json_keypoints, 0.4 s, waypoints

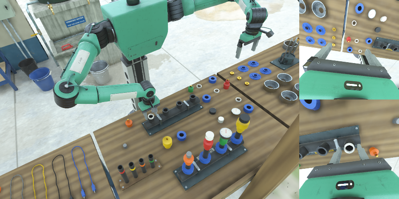R 431 -152 110, 0 0 -100, 1 -100 0, 52. L 489 454 320, 0 0 -100, 0 -100 0, 110. Base. Camera 1093 -414 983, -64 26 -72, 48 87 -11
{"right": {"points": [431.0, -151.5, 230.0, 430.9, -116.3, 109.9, 431.4, -188.0, 110.2]}, "left": {"points": [489.4, 454.2, 440.5, 489.2, 388.9, 320.6, 489.2, 518.9, 320.3]}, "base": [0.0, 0.0, 0.000]}

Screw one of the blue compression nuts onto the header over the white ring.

{"right": {"points": [483.1, -119.1, 234.6, 477.3, -76.9, 114.5, 490.9, -161.5, 114.7]}, "left": {"points": [489.3, 453.9, 439.8, 489.3, 388.7, 319.9, 489.2, 518.7, 319.7]}, "base": [0.0, -0.5, 0.000]}
